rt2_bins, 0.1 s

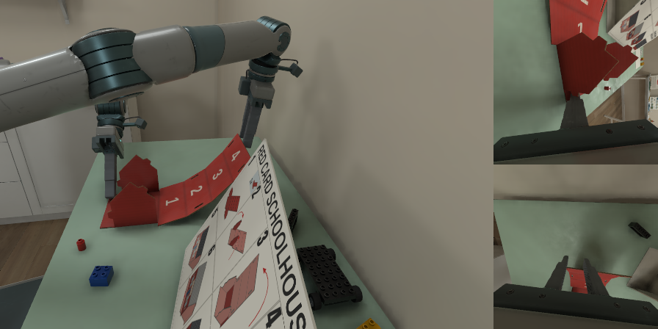R 758 -267 1012, -10 17 -98, -30 -95 -13, 38. L 412 -179 867, -16 -70 -70, -15 -68 72, 0. Camera 425 -926 1317, 41 79 -46, 90 -43 5

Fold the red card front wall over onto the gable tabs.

0 113 131 140 124 137 132 206 128 128 128 128 128 128 255
